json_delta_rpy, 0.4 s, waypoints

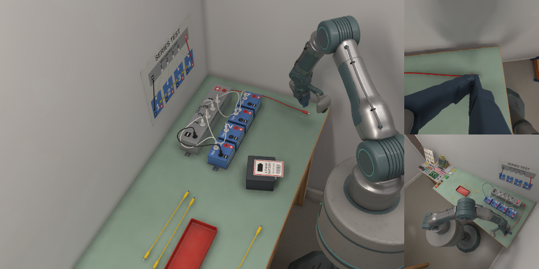R 453 -455 69, -3 -31 -95, -97 25 -5, 0. Camera -12 893 1447, 41 -52 -75, -83 -56 -7

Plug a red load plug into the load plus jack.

{"arm": {"position": {"x": 1.4, "y": -9.9, "z": 1.1}, "rotation": {"roll": 4.7, "pitch": -8.7, "yaw": -33.3}}}
